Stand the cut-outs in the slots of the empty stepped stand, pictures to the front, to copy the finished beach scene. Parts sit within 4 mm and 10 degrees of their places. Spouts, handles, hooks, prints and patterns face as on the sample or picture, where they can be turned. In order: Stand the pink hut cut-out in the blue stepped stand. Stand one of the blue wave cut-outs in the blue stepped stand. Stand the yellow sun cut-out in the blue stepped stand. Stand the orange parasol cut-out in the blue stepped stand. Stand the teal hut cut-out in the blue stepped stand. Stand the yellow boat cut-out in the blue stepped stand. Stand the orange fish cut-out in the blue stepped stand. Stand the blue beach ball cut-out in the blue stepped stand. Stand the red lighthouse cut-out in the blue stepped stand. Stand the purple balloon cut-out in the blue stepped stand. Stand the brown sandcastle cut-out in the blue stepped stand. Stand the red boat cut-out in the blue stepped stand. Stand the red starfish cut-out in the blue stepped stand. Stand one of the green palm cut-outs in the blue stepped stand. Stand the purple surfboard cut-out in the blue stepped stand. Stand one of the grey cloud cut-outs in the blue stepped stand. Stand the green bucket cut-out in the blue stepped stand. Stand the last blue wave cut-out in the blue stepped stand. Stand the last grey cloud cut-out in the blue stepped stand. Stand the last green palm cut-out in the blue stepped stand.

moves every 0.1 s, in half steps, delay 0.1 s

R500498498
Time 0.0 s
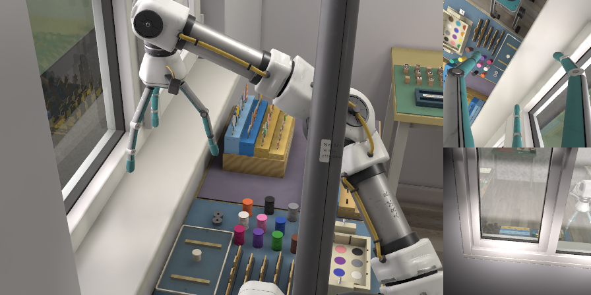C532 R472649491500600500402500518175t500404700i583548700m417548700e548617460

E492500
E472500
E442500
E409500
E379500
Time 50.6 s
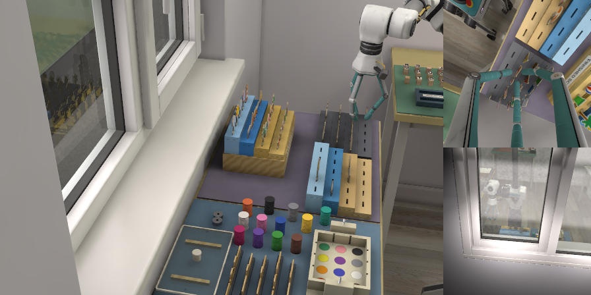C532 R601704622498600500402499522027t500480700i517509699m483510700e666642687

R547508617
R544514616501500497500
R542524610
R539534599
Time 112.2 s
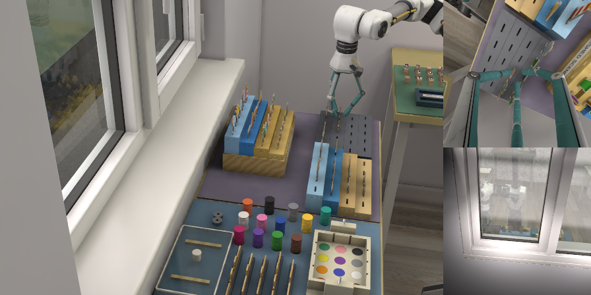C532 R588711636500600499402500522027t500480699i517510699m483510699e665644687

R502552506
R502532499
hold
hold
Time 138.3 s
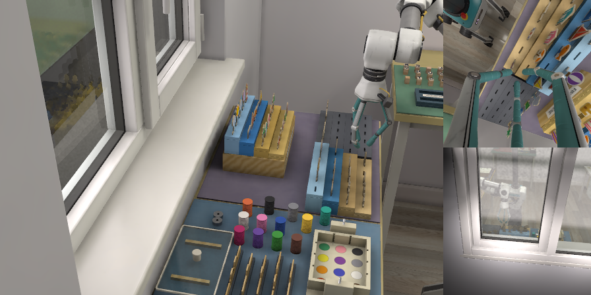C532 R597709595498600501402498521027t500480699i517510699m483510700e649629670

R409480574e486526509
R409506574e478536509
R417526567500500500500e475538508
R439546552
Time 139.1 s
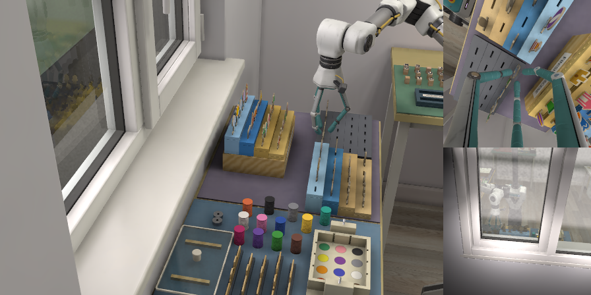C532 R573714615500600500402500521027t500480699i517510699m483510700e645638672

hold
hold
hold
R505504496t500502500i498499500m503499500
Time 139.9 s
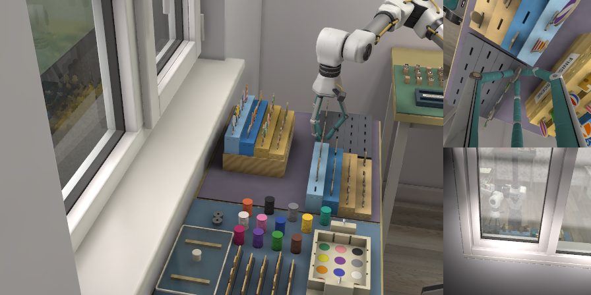C532 R574719615500600500402500521019t500484699i514508699m487508700e645641674

Rt500504500i496497500m505497500
R501492497t500504500i496497500m505497500
R501484497t500504500i496498500m505497500
R501460497t500504500i496498500m505497500e502484493
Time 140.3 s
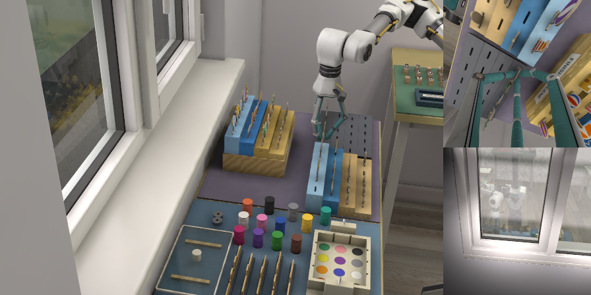C532 R574719615500600500402500521006t500489699i509505699m493504700e645641674

R500436494t500499500i495498500m500499499e504472486
R498404486i495497500e501462477
R497384472t500505498i496497498m507496497e495456466
R490376451t500511497i491494495m514492495e484452451
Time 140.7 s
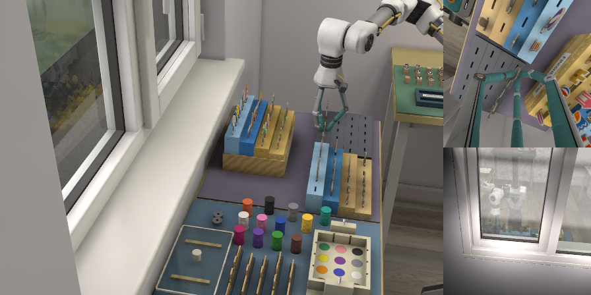C532 R574710614500600500402500522003t500489700i505503700m494503700e646636672

R487382428t500515495i485491492m520489492e472448433
R481412403t500515495i483490492m519489491e460456423
R475444386e449468416
R475474371e438480407
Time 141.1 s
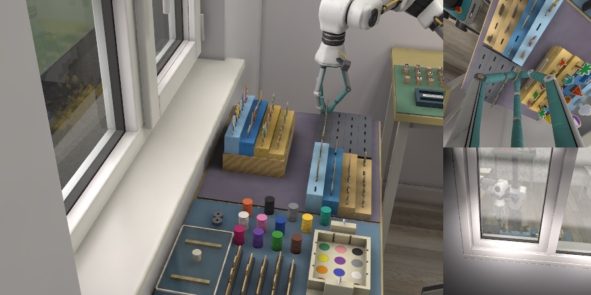C532 R571690604500600500402500521000t500492699i505503699m497502700e642627661

R472488364e439488404
R471496360e440490395
R471498360
R472498362
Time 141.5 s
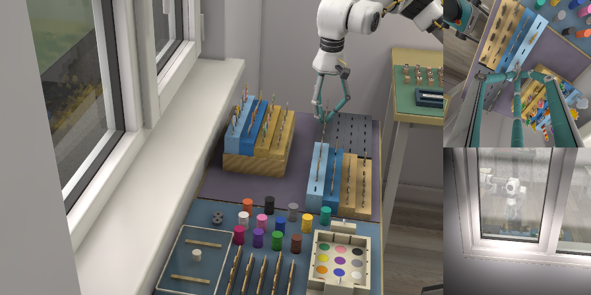C532 R566687582500600500402500521000t500492699i505503699m497503700e632623644

R472500364
R475514378e454516397
R478530396e465516413
R487556428
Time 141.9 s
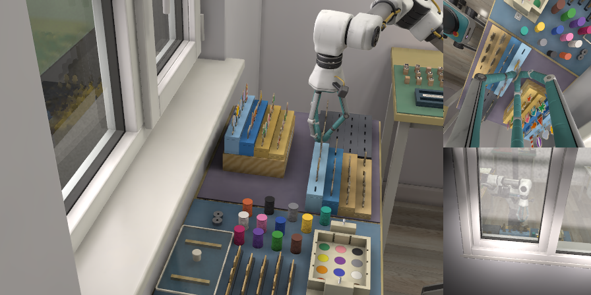C532 R561688559500600500402500521000t500492699i505503699m497503700e624624625

R493574458
R499578484
R500568494
R501542497
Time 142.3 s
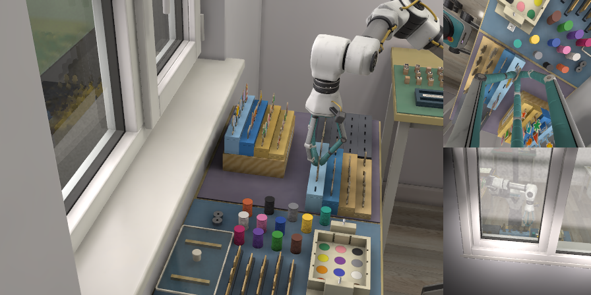C532 R559699549500600500402500521000t500492699i505503699m497503700e620628619

R502524499
hold
hold
hold
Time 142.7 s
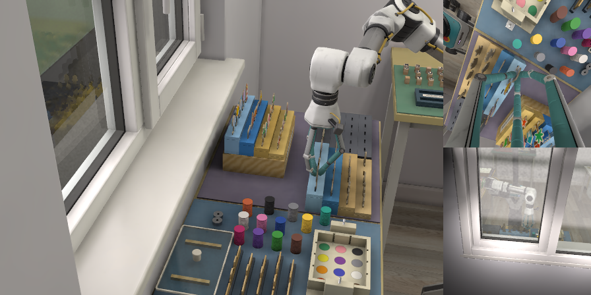C532 R559705549500600500402500521000t500492699i505503699m497503700e618630620

R499502498
R497504499
R497510499
R502514499
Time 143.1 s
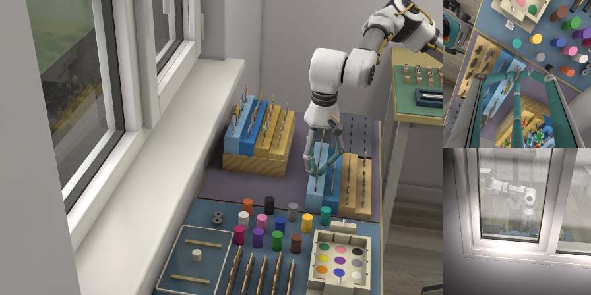C532 R559706549500600500402500522000t500492699i505503699m497503700e618630620

R504516501497502503500e500504513
R505516503494504508500
R503510503
hold
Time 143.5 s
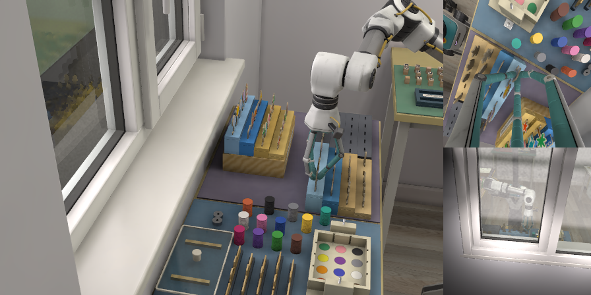C532 R559709550497600498403498523000t500492699i505503699m497503700e618630622

hold
hold
Rt500497499i503502499m496501499
hold
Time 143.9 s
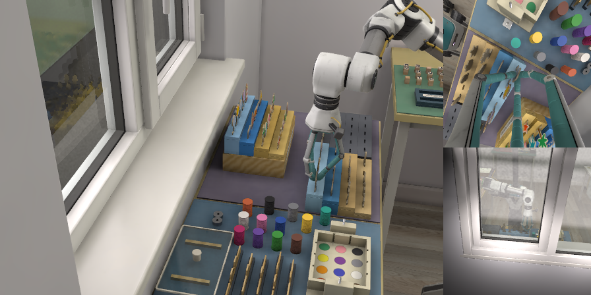C532 R559709550496600497403497523000t500492699i505503699m497503700e619630624

Rt500497499i504502499m496501499
Rt500497499i505503500m496502499
Rt500495500i506503501m495503500
Rt500492501i506504501m494504501
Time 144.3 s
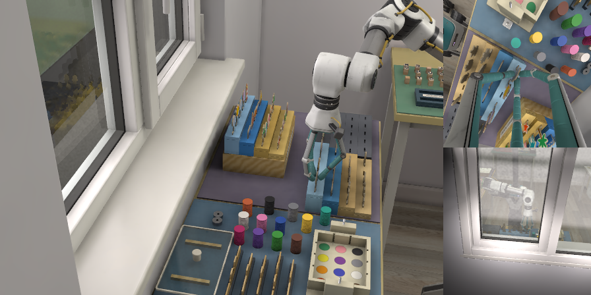C532 R559709550496600497403497523011t500487698i511506698m491505698e619630624

Ri506503501m493504502
Rt500497501m494503501
hold
hold
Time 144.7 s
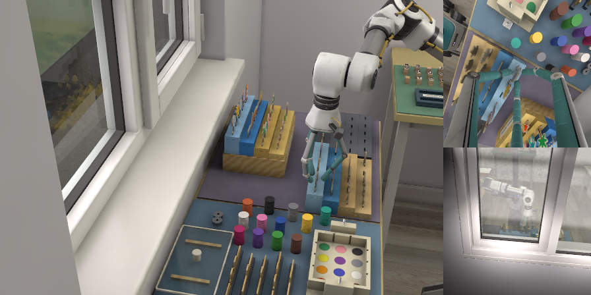C532 R559709550496600497403497523026t500480699i517510700m483509700e619630624

hold
R499478498
R498456501
R500438513
R506434532
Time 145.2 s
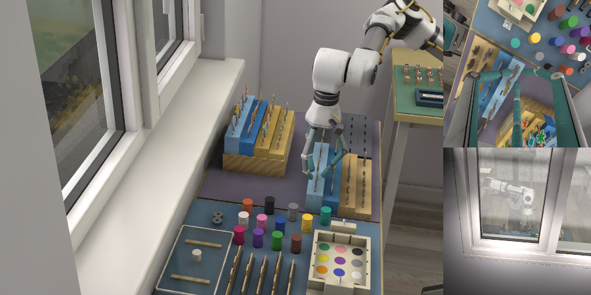C532 R558705550496600497403497523027t500480699i517510700m483510700e619629623

R514442563e526480546
R522454592e536480570
R529470613501500497500
R530484623
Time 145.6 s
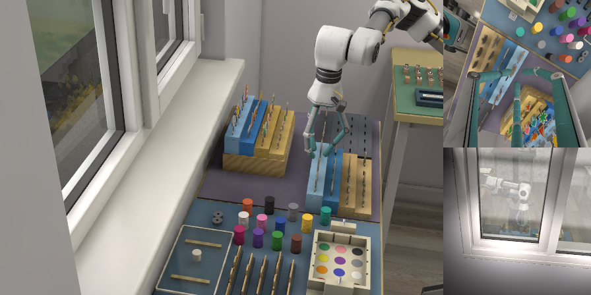C532 R561696562496600497403497523027t500480699i517510700m483510700e624625630

R530496623503498497500
R530498623e543514593
R530498623503498497500e547512586
R530500623e553512584
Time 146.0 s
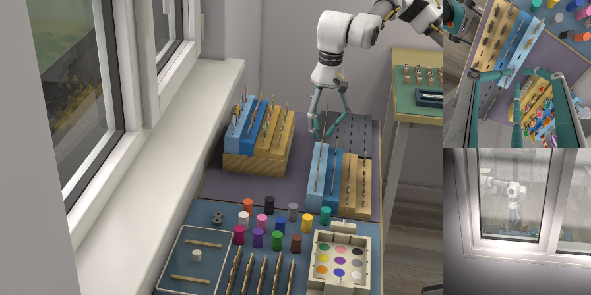C532 R566695583497600498403498522027t500480699i517510700m483510700e632626648

R529508621
R529518621503500497500
R528530617
R529544613e546538571
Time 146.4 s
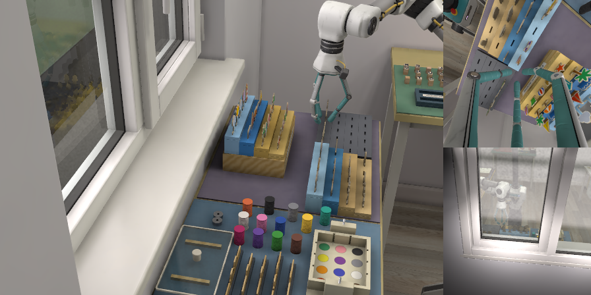C532 R571697605499600499402499522027t500480699i517510700m483510700e642629662

R525562601
R522576587502500499500
R517586564
R511586541
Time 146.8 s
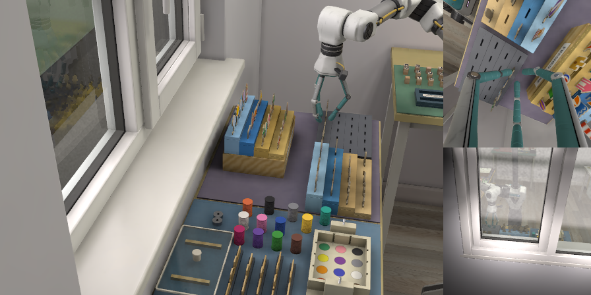C532 R575708623499600499402500522027t500480699i517510700m483510700e650636675

R506574517502498499500e497534518
R504556505
R501532497
hold
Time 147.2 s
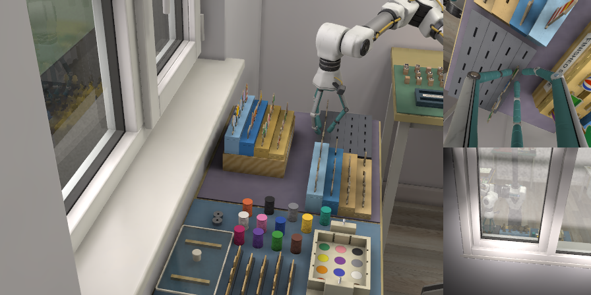C532 R576721627500600500402500521027t500480699i517510700m483510700e651642679

R501502497
hold
hold
R503502497t500504500i495498500m505498500
R505506496
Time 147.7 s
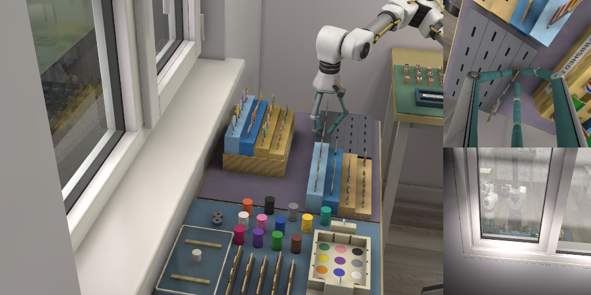C532 R576722627500600500402500521027t500480699i517510700m483510700e651643679

Rt500504500i495497500m505498500
Rt500504500i496497500m504497500
Rt500504500i496497500m504497500
Rt500504500i495497500m504497500
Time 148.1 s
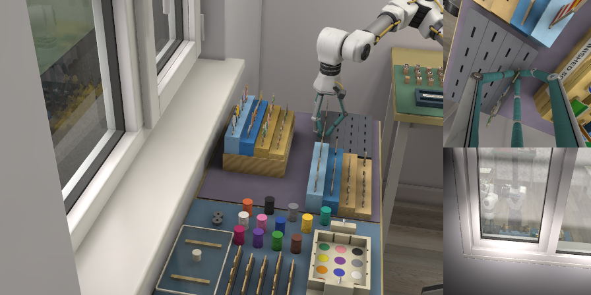C532 R576723626500600500402500521013t500486699i510506700m489506700e651643680

R501494497t500504500i495498500m504498500
R501486497t500504500i495498500m505498500
R503464495t500501500i495497500m505497500
R505444490t500501500i498498499m502498499
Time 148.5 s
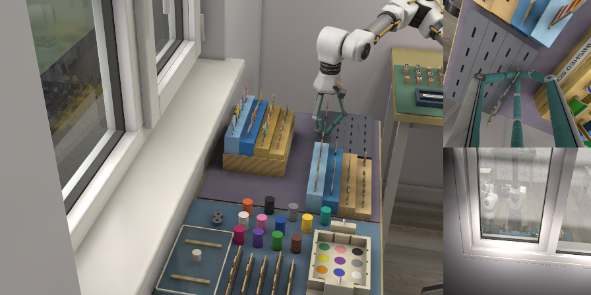C532 R576722626500600500402500521003t500490700i505504700m494504700e651643680

R513426470t500506498i492495496m508495496
R525420448t500512496i486492493m514492493e501458477
R538428422t500514494i483490491m517490491
R549442404m516491492
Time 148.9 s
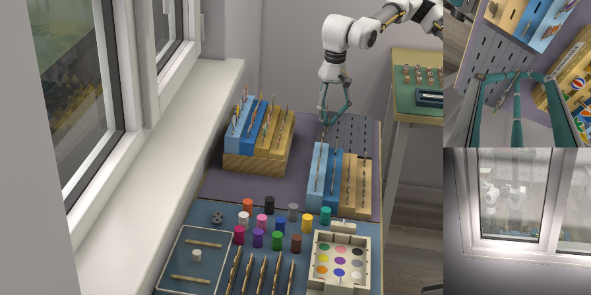C532 R578710621499600500402499521000t500491699i504503699m495503699e652638678

R553462392t500513495i483490492m517490492
R556480387
R557494385e477466457
R557506385
